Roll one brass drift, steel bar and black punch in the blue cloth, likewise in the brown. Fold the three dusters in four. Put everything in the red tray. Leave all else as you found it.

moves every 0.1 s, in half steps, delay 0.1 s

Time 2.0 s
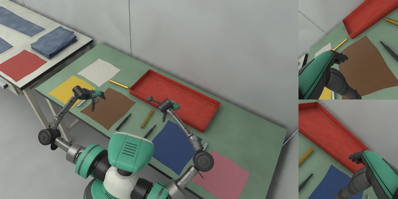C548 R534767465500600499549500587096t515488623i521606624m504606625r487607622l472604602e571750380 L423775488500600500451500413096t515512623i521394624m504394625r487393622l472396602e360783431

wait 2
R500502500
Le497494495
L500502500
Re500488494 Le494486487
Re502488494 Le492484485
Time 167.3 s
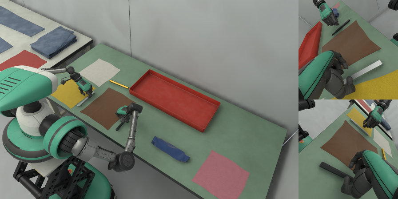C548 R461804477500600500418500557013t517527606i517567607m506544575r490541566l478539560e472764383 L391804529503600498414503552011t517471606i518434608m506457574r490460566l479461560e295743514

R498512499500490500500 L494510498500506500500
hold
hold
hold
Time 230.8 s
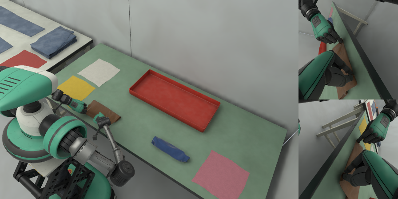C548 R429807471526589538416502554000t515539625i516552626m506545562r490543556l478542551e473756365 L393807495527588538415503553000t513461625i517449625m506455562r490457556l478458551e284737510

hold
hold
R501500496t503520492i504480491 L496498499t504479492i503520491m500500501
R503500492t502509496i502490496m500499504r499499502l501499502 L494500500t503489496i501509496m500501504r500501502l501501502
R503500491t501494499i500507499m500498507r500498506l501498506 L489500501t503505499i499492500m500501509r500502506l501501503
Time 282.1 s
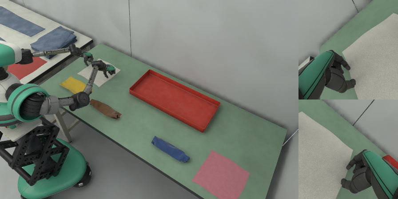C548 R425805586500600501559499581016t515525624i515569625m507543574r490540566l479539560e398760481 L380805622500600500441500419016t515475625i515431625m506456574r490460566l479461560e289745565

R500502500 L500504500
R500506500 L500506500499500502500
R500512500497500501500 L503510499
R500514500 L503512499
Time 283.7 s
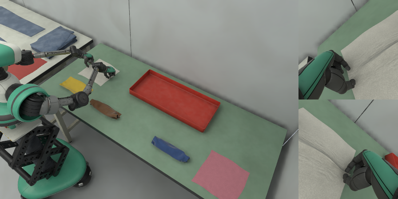C548 R425809586499600500560501580000t516538621i517556622m507543569r490540561l479540556e396760482 L380808622500600500440500420015t515475624i515433625m506456574r490460566l479461560e291746564

Rt503525489i505476488m500500497l500500498
Rt503528486i505473485m500500497r500501498l500501498 Lt500496500i500504500
Rr500501498l500501498 Lt500494500i501507500
Rt504528485i506472484m500501498
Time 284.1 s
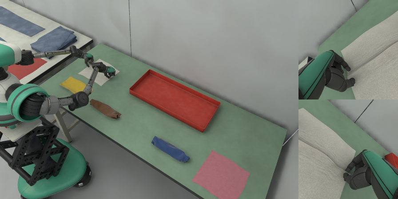C548 R425809586499600500560501580000t516541621i517554623m507544565r490540559l479541553e396760482 L380808622500600500440500420010t515471625i515436626m506456574r490460566l479461560e291746564

Rt504528485i506471484r500501498l500501498 Lt501495500i501506500
Rt504529485m500501498 Lt500495500i500506500
Ri506470483r499501499 Lt500495500i501506500
Rt504530484r499502499 Lt500495500i501506500
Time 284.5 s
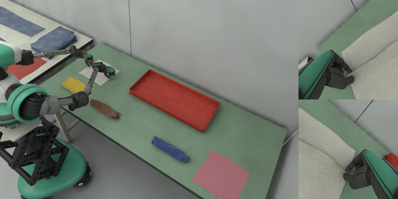C548 R425809586499600500560501580000t516541622i517554623m507545563r490541556l478542551e396760482 L380808622500600500440500420000t515464625i516444626m506456574r490460566l479461560e291746564

Ri507469482 Lt500494500i501506499
Lt500494499i501507498
Rt504531483i507468481 Lt500494499i500504499
Lt502484494i503517494m500500499r500500499l500500499
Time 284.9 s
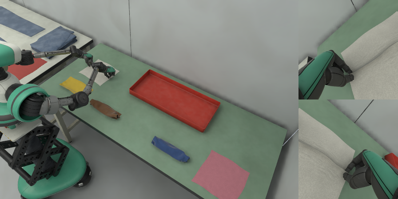C548 R425809586499600500560501580000t517542622i516555624m507545563r490543556l478542551e396760482 L380808622500600500440500420000t515461625i516446626m506456574r490460566l479461560e291746564

Lt503470486i506531485m500500497r500500497l500500497
Lt506460477i509541475l501500497
Rt503531483 Lm500500497r500500497
Lm500500497r500500497l501499497
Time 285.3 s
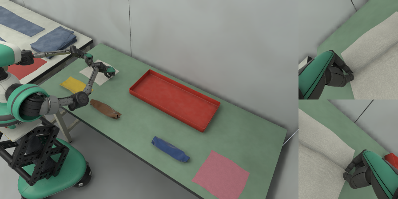C548 R425809586499600500560500580000t517542622i516555624m507545563r490543556l478542551e396760482 L380808622500600500440500420000t515461625i516448626m506456571r490460563l479461557e291746564

Lm500500497r500500497
L497510501m500500497r500500497l500500498
Lm500500497r500500497l500500498
Lm500500497l500500498
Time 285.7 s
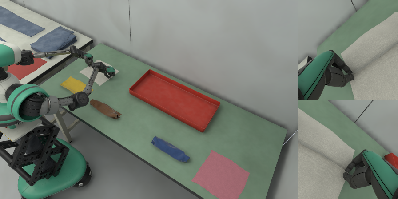C548 R425809586499600500560501580000t517542622i516555624m507545563r490543556l478542551e396760482 L380808622500600499440500420000t515461625i516447626m506456567r490460560l479460554e291746564

Lm500500497r500499498l500499498
hold
Lm500499498l500499499
Lr499499499l500499499
hold
Lr499499499
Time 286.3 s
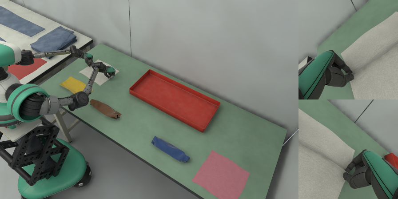C548 R425809586499600500560501580000t517542622i516555624m507545563r490543556l478542551e396760482 L380808622500600499440500420000t515461625i516447626m506455563r490459557l478459551e291746564

Lr500498499
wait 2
R501500503 L498506499
R501498503 L498504499
R502494501 L499500502
R500488500 L499494502
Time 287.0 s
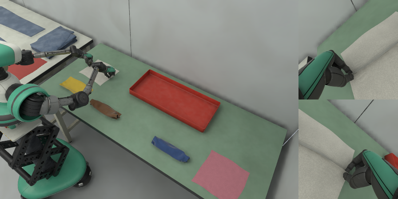C548 R425809586499600500560501580000t517542622i516555624m507545563r490543556l478542551e396760483 L380808622500600499440499420000t515461625i516447626m506455563r490457556l478459551e291746564

R500484500 L501486503
R502478501 L501478503
R503472499 L503470503
R502466501501500498500 L503464505503500499500
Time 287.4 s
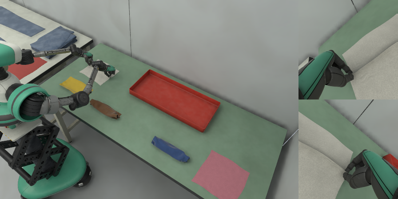C548 R425806586499600500560501580000t517542622i516555624m507545563r490543556l478542551e397760482 L380805623500600499440499420000t515461625i516448626m506455563r490457556l478459551e291745564

R503456503503500497500e513486500 L503456505503500497500
R506448506504500495500e515484501 L504448508503500497500
R508444509506500496500 L506444508503500497500e494474511
R508448509 L508446509505500497500
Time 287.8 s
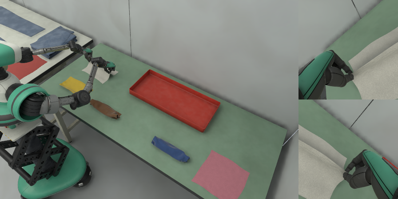C548 R426796587502600502560497580000t517542622i516555624m507545563r490543556l478542551e399757482 L382796624502600501440502420000t515461625i516448626m506455563r490457556l478459551e290742566

R509446511505500497500i507467480 L509448511506500496500
R509448511506500496500 L509450511506500496500
R510450514506500496500 L510450514506500496500
R510452514506500496500 L510452514506500496500
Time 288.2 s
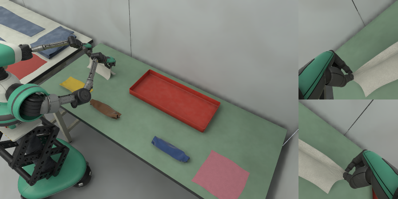C548 R428786590504600506560493580000t517542622i516555624m507545563r490543556l478542551e401754484 L384785627504600505440507420000t515461625i516448626m506455563r490457556l478459551e290737567

R509458511506500496500 L509458511506500496500
R508464509504500495500 L508464509506500496500
R508468507504500495500 L506468506
R506470506 L504472506503500497500
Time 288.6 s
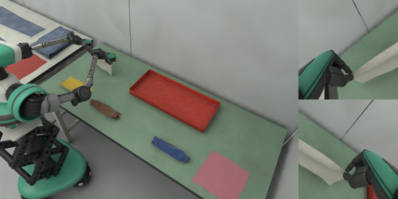C548 R430778592507599509559489580000t517542622i516555624m507545563r490543556l478542551e401751486 L385777629507599509441511420000t515461625i516448626m506455563r490457556l478459551e291735568

R503478503505500497500 L503478503503500497500
R502486501505500497500 L501486503505500497500
R497498495506500496500 L497496497505500497500
R492508487504500495500 L489508488506500496500
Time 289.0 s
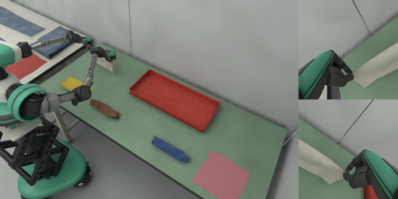C548 R431774593509599512559485579000t517542622i516555624m507545563r490543556l478542551e402749486 L386773630509599511441515421000t515461625i516448626m506455563r490457556l478459551e291733568

R482518479506500496500 L482518479506500496500
R477520473506500496500 L477520473506500496500e453516509
R476524471505500497500 L476524471504500495500e453514507
R476524471503500497500 L476524471503500497500
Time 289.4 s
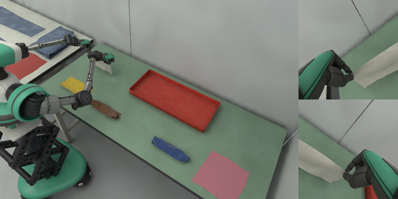C548 R427777589513598516559480579000t517542622i516555624m507545563r490543556l478542551e403755480 L383777626512598515441520421000t515461625i516448626m506455563r490457556l478459551e283736570

R475528468503500497500 L475530468503500499500
R475530468503500497500 L473530468503500497500
R475532468503500497500 L474532466503500497500
R475532468503500497500e505526461 L473532468503500497500
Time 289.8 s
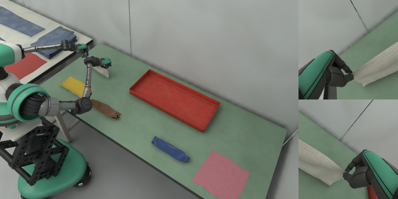C548 R422783583515597518558477578000t517542622i516556624m507545563r490543556l478542551e403762473 L378783620515597518442523422000t515461625i516448626m506455563r490457556l478459551e275740570

R475534468503500497500 L475534468503500497500
R475536468503500497500 L475536468503500497500
R474536470503500497500 L475536468503500497500
R476536471503500497500 L474536470503500497500
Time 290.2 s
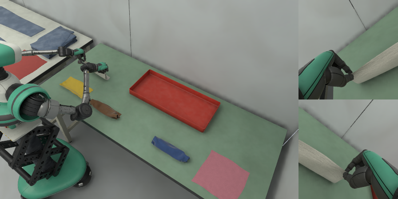C548 R417790577517596521558473577000t517542622i516556624m507545563r490543556l478542551e403767465 L373790613517596520443526423000t515461625i516448626m506455563r490457556l478459551e267745570

R476536471505500497500 L475536473505500497500
R478536471504500495500 L477536473505500497500e473512493
R479536474504500495500i507466480 L479536474503500497500
R480534477503500497500 L481532475504500495500
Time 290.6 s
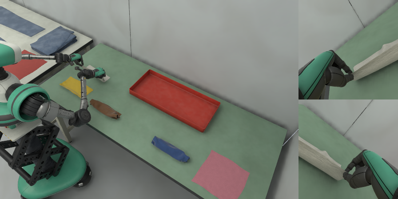C548 R412797571520595523557469576000t517542622i516556624m507545563r490543556l478542551e402772457 L368797608519595524443530424000t515461625i516448626m506455563r490457556l478459551e261748568

R482532477503500497500 L482532477503500497500
R486528480503500497500 L484528480503500497500
R488522485503500497500t503531483 L486522485503500497500
R489520488503498499500 L487518487
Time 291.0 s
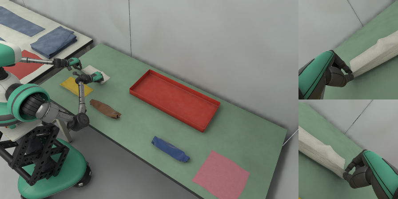C548 R409804567522594526556466575000t517542622i516555625m507545562r490543556l478542551e400775452 L365803603521594526444533424000t515461625i516448626m506455563r490457556l478459551e256752566

R491514489503500499500 L491514490503500499500
R493512489503500499500 L494512492503500499500
R494508492 L496508494503500499500
R497508495501500498500 L496506494
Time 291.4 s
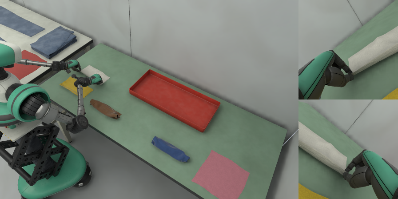C548 R407806565523593528556464575000t517542622i516556625m507545562r490543556l478542551e399777449 L363806601523593527444535425000t515461625i516448626m506455563r490457556l478459551e254753565

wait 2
R500500500 L500500500
hold
Lt505461478
R497498497t501520490i505476488m500500502r500499502l500499501 L497498497t504472486i506528485m500500502r500501502l500501501
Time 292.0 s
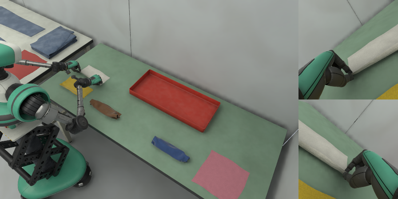C548 R407807565523593528555464575000t517542622i516556625m507545562r490543556l478542551e398777448 L363807601523593528444536425000t515461625i516448626m506455563r490457556l478459551e254754564

R494498492t499500499i501496497m499499507r500499503l501498505 L496498494t501495496i501504496m500500506r500501504l501501505
R492498491t498485502i499511501m499500507r500498508l500499506 L492500491t500512499i498484500m500503509r500503507l501503506
R492498491t498482502i499513501m500499508r500499505l501499507 L492500491t500515500i499483500m500503506r500502507l500501506
R492498491t498484502i499513501e506498494 L492500491t500516501i499484500m500501504
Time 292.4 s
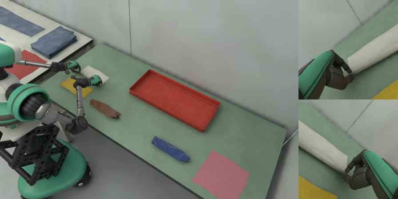C548 R406807563523593528555464575003t516535623i516561625m506544569r490541562l478540556e398778447 L362807599523593528444536425002t515465623i516440625m506457571r490460562l479461556e253754564

R494500492t499494500i499505500m500499503r500500502 L494498494t500506501i500495500l500500503
Rt500499500m500500502 L496500494r500500502
R497500497i500499500r500500502 Li500502500m500499501
hold
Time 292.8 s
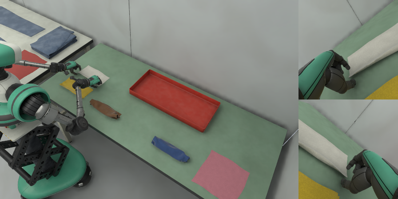C548 R405807562523593528555464575016t515525624i515569625m507543574r490541564l479539559e399777446 L361807598523593528444536425016t515475624i515430625m507457573r490460566l478461560e252754564

L500500500m500499501
Rr500499501
hold
hold
Rt500501500
hold
L502500501
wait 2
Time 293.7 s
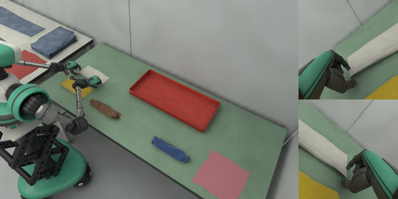C548 R405807562523593528555464575015t515526624i515568625m507543574r490540566l479539559e399777446 L361807598523593528444536425016t515475625i515432625m507456574r490460566l479461560e252754564

hold
R500496500t500496500i500503500 L500496500
R500490500499498502500 L500492500t500500499
R500484500499496504500t500497500 L500486500499500502500
R500480500497494503500 L498482499497500503500t499500500
R500476500497494503500 L498478499494500504500t500500501e503480510
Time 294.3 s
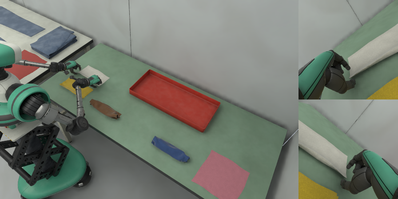C548 R405805562522594528555465576020t515522624i515571625m507543574r490540566l479539559e400777446 L361805598522594528444535425016t515475624i515432625m507456574r490460566l479461560e252754564

R500472500494494504500 L497474501494498504500
R499470497494492506500 L496470501496498507500
R497474495494490506500 L494470500494500506500
R496476494494482504500 L490472499494500506500
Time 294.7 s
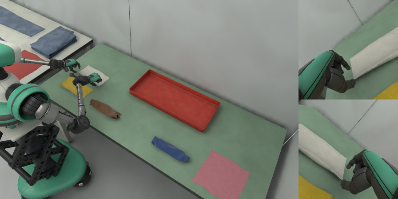C548 R405800562518595525552469579020t515522624i515571625m507543574r490540566l479539559e402774447 L360800598519595524444531423016t515475625i515432625m507456574r490460566l479461560e252750566

R493478496492474504500 L485472499494500506500
R487478494490468503500 L477474499494500504500
R482480492490466503500 L468472500494502504500
R476482490491464501500 L460474499494502504500
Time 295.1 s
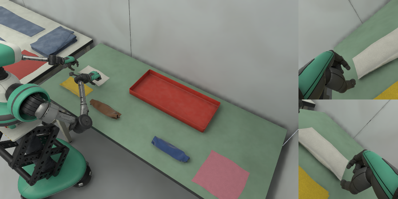C548 R403796560511597522539475588020t515522624i515571625m507543574r490540566l479539559e407770445 L357795598515597520443525422016t515475625i515432625m507456574r490460566l479461560e250747567

R472482490491464501500 L456476500494502504500
R468484489491464501500 L451478500494500504500
R465486490490464503500 L448478499494500504500
R463490490490462503500 L448478499494500506500
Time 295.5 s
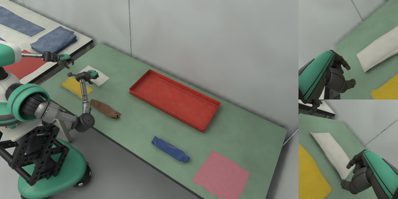C548 R397793558505598518516481597020t515522624i515571625m507543574r490540566l479539559e411766444 L348790598512598516441521422016t515475625i515432625m507456574r490460566l479461560e242742567

R465490492490462503500 L448478497494502506500
R467494493491464501500 L452478499494502504500
R466496495491464501500 L454480497494502504500
R466502495492464499500 L460482495494502504500
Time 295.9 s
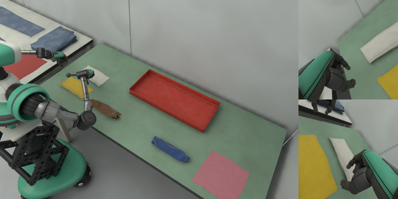C548 R390791556500599513491488599020t515522624i515571625m507543574r490540566l479539559e414762446 L338786598509599512440515421016t515475625i515432625m507456574r490460566l479461560e233737564

R465504497494464498500 L460480493494502504500
R465506499494464498500 L460480495494500504500
R463508498494464498500 L460482493494502504500
R462510500494462498500 L458484492494502504500
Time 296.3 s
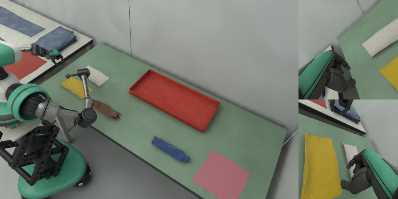C548 R383792555499600508466492594020t515522624i515571625m507543574r490540566l479539559e414761450 L329782596507599509439511421016t515475625i515432625m507456574r490460566l479461560e226732562

R461512502497462497500 L459484490494502504500
R459514503497464497500 L461482491494502504500
R459516503495464496500 L461484489494502504500
R461518504494466498500 L463486490494502504500
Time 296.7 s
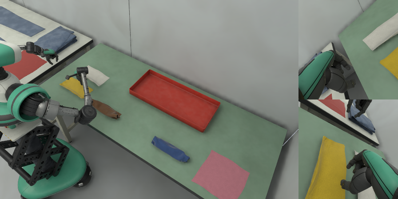C548 R375794556499600504442496582020t515522624i515571625m507543574r490540566l479539559e413761455 L321779595504600505438506422016t515475625i515432625m507456574r490460566l479461560e219728558

R463518504496470499500 L465488490494502504500
R469516504496474499500 L471488492
R474514502496478499500 L477490492497500503500
R480510502498484499500 L484494492
